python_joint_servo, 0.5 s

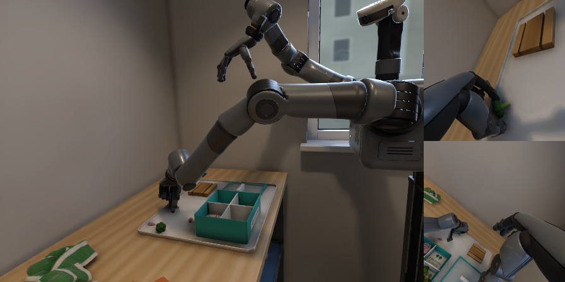R joints 115 42 -58 79 -99 102 -120, 503 51 477, 0 0 -100, 100 0 0, 96, tips 17 -13 122, 29 106 123, 6 107 125, -18 107 121. L joints 95 36 -144 61 33 14 86, 750 154 22, 13 10 -99, -73 68 -3, 22, tips 16 -18 124, 26 -70 125, 6 -44 75, -13 -40 67. Torso joints 670. Base. Camera 272 928 427, 35 -92 -19, -94 -35 -6
right.servo_j([2.006, 0.739, -1.016, 1.378, -1.721, 1.783, -2.091])
right.gripper.move(0.096)
right.move_thumb(0.017, -0.013, 0.122)
right.move_index(0.029, 0.106, 0.123)
right.move_middle(0.006, 0.107, 0.125)
right.move_ring(-0.018, 0.107, 0.121)
left.servo_j([1.665, 0.622, -2.505, 1.068, 0.577, 0.248, 1.500])
left.gripper.move(0.022)
left.move_thumb(0.016, -0.018, 0.124)
left.move_index(0.026, -0.070, 0.125)
left.move_middle(0.006, -0.044, 0.075)
left.move_ring(-0.013, -0.040, 0.067)
torso.move(0.670)
base.move(0.000, 0.000, 0.000)

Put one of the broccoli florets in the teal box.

right.servo_j([2.005, 0.737, -1.017, 1.375, -1.721, 1.783, -2.093])
left.servo_j([1.658, 0.622, -2.498, 1.062, 0.578, 0.248, 1.495])
left.gripper.move(0.003)
left.move_thumb(0.017, -0.025, 0.123)
left.move_index(0.025, -0.065, 0.124)
left.move_middle(0.006, -0.044, 0.074)
left.move_ring(-0.013, -0.040, 0.066)
